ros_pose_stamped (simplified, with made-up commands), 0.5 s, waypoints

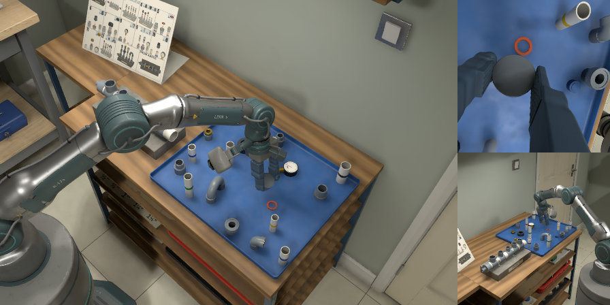R 617 -405 88, -18 -25 -95, -97 20 13, 47. Base. Camera -78 -778 1209, 51 37 -78, 59 -81 1
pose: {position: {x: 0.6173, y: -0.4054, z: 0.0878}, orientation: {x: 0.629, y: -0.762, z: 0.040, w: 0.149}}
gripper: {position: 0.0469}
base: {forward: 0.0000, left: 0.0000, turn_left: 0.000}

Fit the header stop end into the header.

pose: {position: {x: 0.6013, y: -0.2396, z: 0.1370}, orientation: {x: 0.642, y: -0.744, z: -0.169, w: -0.067}}
gripper: {position: 0.0373}
